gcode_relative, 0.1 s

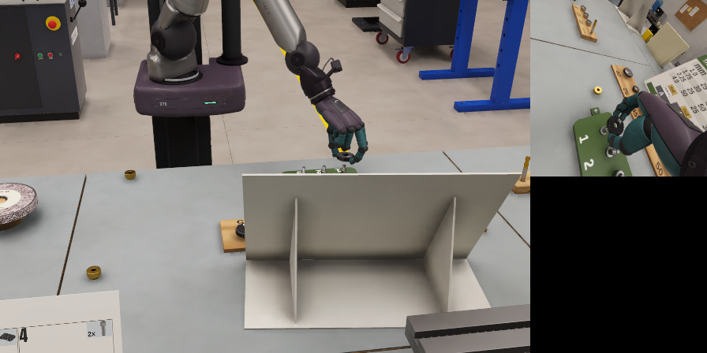R 399 387 82, 0 0 -100, 68 73 0, 33, tips 15 23 124, 24 72 125, 6 71 125, -10 43 56, -22 42 51. Base. Camera 1657 86 699, -88 8 -47, 9 100 0

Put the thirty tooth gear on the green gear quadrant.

G91 G1 X0.0 Y0.0 Z-5.8 A0.0 B0.0 C0.0 S18.5
